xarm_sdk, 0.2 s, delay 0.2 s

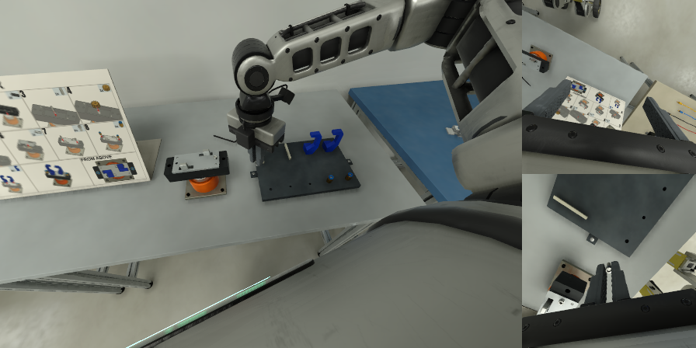R 371 -129 128, 0 -1 -100, -85 -53 0, 9. L 325 393 495, 0 0 -100, 0 100 0, 110. Base. Head -23 54. Camera 107 -28 457, 54 -23 -81, -39 -92 0
right.set_servo_cartesian([371.0, -129.1, 128.4, 179.9, -0.3, -58.2])
right.set_gripper_position(69)
left.set_servo_cartesian([324.7, 392.6, 494.6, 180.0, 0.0, 179.9])
left.set_gripper_position(850)
base.move(0.0, 0.0, 0.0)
head.move(-23.0, 54.4)

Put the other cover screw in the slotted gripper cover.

right.set_servo_cartesian([409.9, -40.0, 160.2, 180.1, -0.2, -5.5])
right.set_gripper_position(0)
left.set_servo_cartesian([324.6, 392.5, 494.6, 180.0, 0.0, 179.9])
head.move(-22.8, 54.3)
